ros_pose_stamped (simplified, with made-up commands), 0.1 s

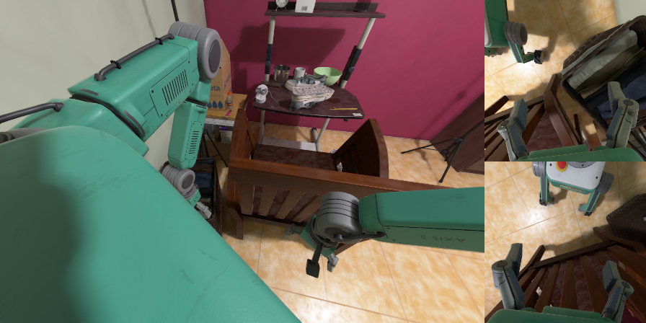R 328 10 712, 0 0 -100, 0 100 0, 116. L 188 405 620, 0 0 -100, -35 94 0, 116. Base. Head 43 47. Camera 101 57 1234, 50 46 -73, 68 -73 0
right_pose: {position: {x: 0.3279, y: 0.0104, z: 0.7123}, orientation: {x: 0.000, y: -1.000, z: 0.001, w: 0.001}}
right_gripper: {position: 0.1160}
left_pose: {position: {x: 0.1877, y: 0.4049, z: 0.6202}, orientation: {x: -0.177, y: 0.984, z: -0.001, w: 0.001}}
left_gripper: {position: 0.1160}
base: {forward: 0.0000, left: 0.0000, turn_left: 0.000}
head: {pan: 0.752, tilt: 0.821}

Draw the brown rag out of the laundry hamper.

right_pose: {position: {x: 0.3280, y: 0.0104, z: 0.7122}, orientation: {x: 0.000, y: -1.000, z: 0.001, w: 0.001}}
left_pose: {position: {x: 0.1881, y: 0.4048, z: 0.6203}, orientation: {x: -0.177, y: 0.984, z: -0.002, w: 0.000}}
head: {pan: 0.750, tilt: 0.824}
